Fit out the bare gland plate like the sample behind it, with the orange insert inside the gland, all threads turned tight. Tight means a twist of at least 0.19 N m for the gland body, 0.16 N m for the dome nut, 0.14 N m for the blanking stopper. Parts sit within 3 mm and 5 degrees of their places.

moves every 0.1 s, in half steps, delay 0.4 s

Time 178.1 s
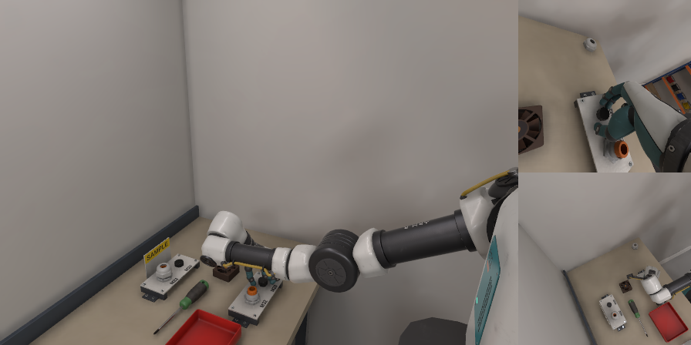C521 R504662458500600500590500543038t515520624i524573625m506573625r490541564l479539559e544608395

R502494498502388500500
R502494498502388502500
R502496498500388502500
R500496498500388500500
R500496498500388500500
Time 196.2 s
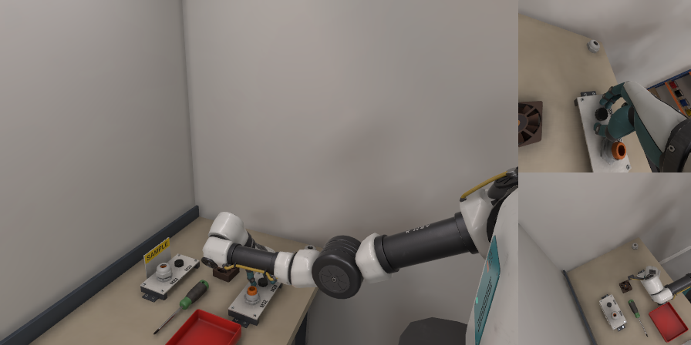C521 R504661458500600499587500549039t515520624i524574625m506574626r490540566l479539560e545609395

R502496500502390500500
R502496500502390500500
R502496498502390500500
R500496498500390500500
R500496498500388500500
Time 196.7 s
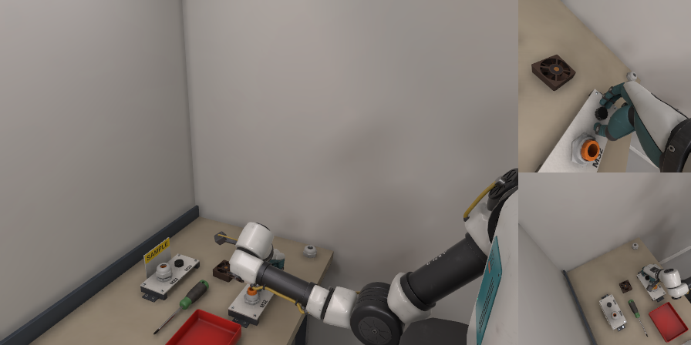C521 R504661457500600499515501599039t515520624i524574625m506574626r490540566l479539560e564627385

R500496498498390502500
R500496498498390502500
R500498498498390500500
R500496498498390500500
R500496498498390500500
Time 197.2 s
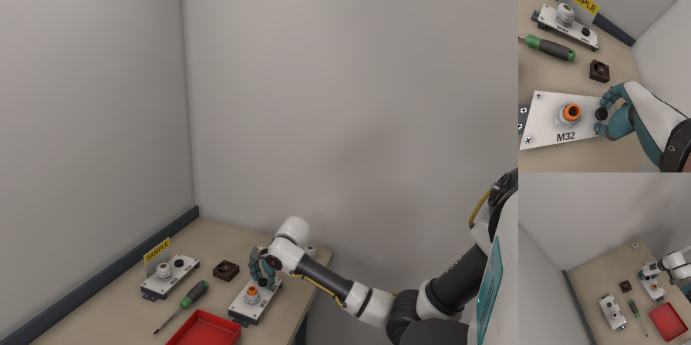C521 R504661458500600500427500569039t515520624i524574625m506574626r490540566l479539560e583632393

R502496498498388500500
R500496498498388500500
R500494500498394500500
R500494500498398500500
R499494496498420500500t500511500i500489500m500489500
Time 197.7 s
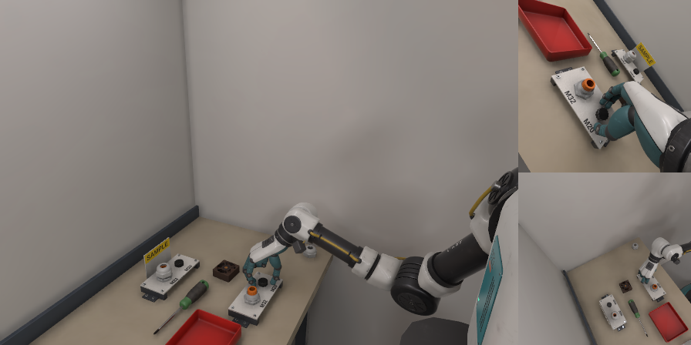C521 R504662457500600501402501480039t515520624i524574625m506574626r490540566l479539560e586623412

Rt500512500i500488500m500487500
Rt500512500i500488500m500488499
R504494497500502500500t500503499i499501500m500500499
R504496497500504500500t501509497i499500499m500499498r500500498l500500498
R501496496500504500500t502515494i498496497m499495496r500500497l501500497
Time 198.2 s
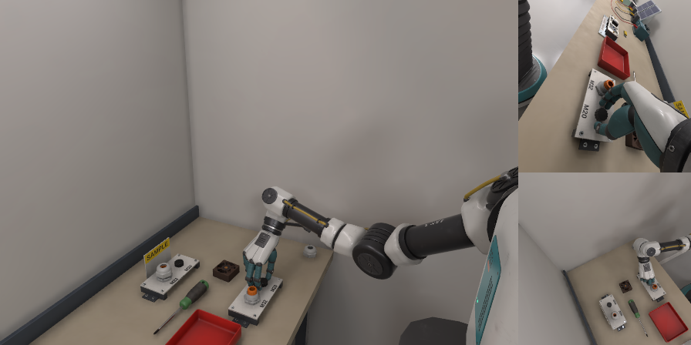C521 R504662458500600500441500420024t515526625i524566626m506565626r490540566l479539560e567609420

R501496496500522500500i499494497
R501494496502556500500t502516496i499491498m500491497r500500497l501501497
R501494496502586500500t502516496r500500497
R501494496500602500500l500500498
R501496496500608500500i499493498r500500497l500500498
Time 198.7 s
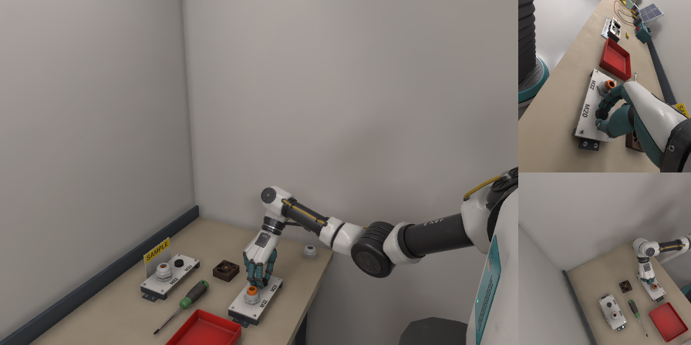C521 R504662458500600499436500424020t515529624i523564624m506564624r490540563l479539557e569611419

R499496496500610502500l500500498
R499496496502610502500
R499496496502610500500r499501498l500501498
R500496498502612500500
R500496498502612500500
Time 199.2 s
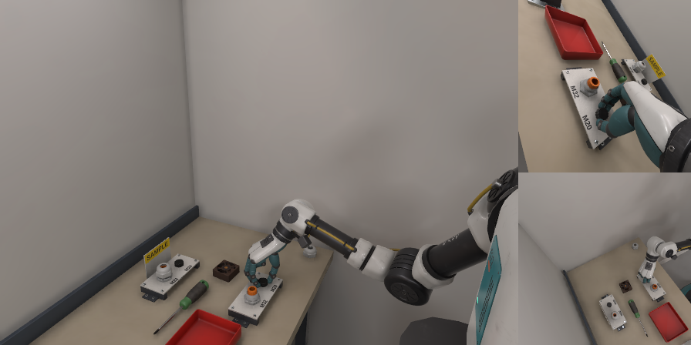C521 R504662458500600499400500498020t514529624i524564625m507564625r491540559l479540553e588625410

R502496498502610500500t504516496r500501499l500501499
R502496498502610498500
R500496498500612498500
R500496498500610498500i499492497r500502499
R500496498502608498500
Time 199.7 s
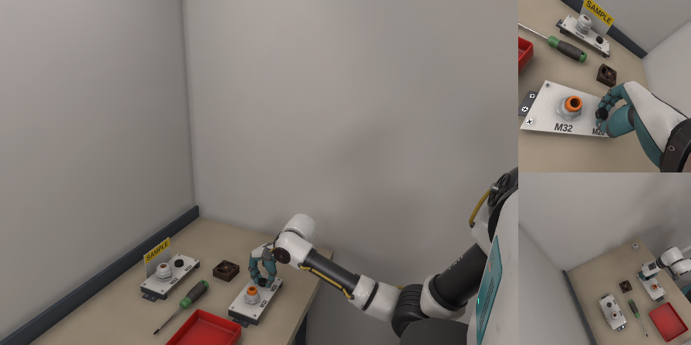C521 R504662458499600499440500580020t514529624i524564625m507564625r490541557l478541552e580632390

R500496498501610496500
R500496498500610498500
R500496498500610498500
R502494498502604498500
R502494498502590498500
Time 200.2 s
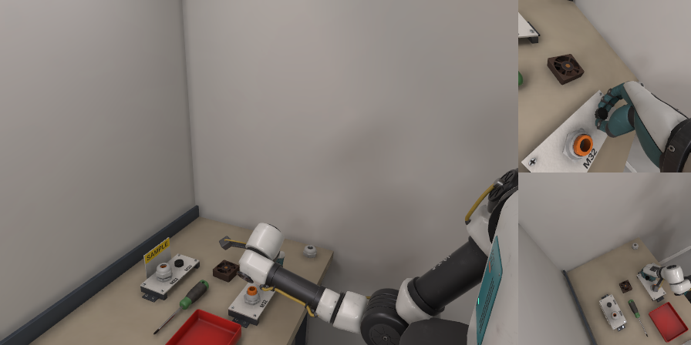C521 R504662458499600500531501595020t515529624i524564625m507564625r490543556l478542551e560625386

R502496498500576500500
R502496498500566500500t503513496i499494498m499493497
R504494497500542500500t501505499i499498500m500497499
Rt500499500i500501500m500501500
Rt500497500i500503500m500503500
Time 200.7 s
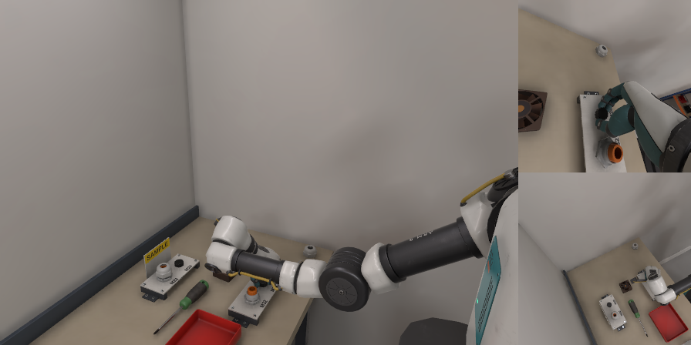C521 R504662458500600500592500540020t514529624i524564625m507564625r490543556l478542551e543606396

Rt500496500i500505500m500505500
R501496496t501492500i500509501m500509500r500499502l500499501
Ri500506501m500507500r500498506l501498505
Rt500496500m500504500r500499504l500499504
Rr500497504l501498504
